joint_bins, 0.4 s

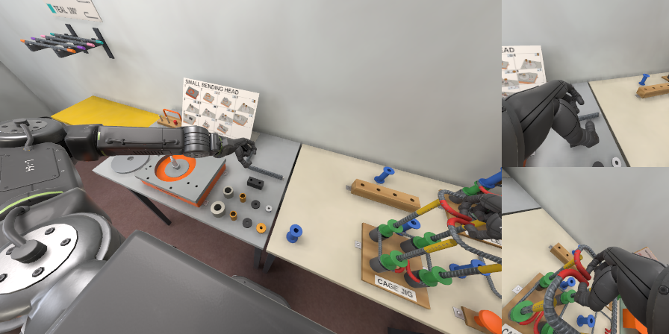R joints 120 92 -113 135 66 -68 45, 424 -333 291, 3 -4 -100, 100 3 3, 8, tips 15 25 90, 15 55 92, 5 38 53, -8 35 47, -18 35 43. L joints 81 76 -99 128 48 -28 93, 469 169 223, 5 -67 -74, -100 -8 0, 21, tips 13 -16 91, 14 -63 91, 5 -37 62, -8 -34 55, -18 -33 50. Torso joints 797. Base. Camera 123 29 642, 58 25 -78, 40 -92 0

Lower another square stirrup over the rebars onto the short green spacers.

107 132 114 126 104 156 135 0 128 128 129 128 128 127 128 128 128 128 128 128 128 128 128 128 128 128 128 128 128 128 67 128 128 128 128 128 128 128 128 128 128 128 128 128 128 128 128 128 128 128
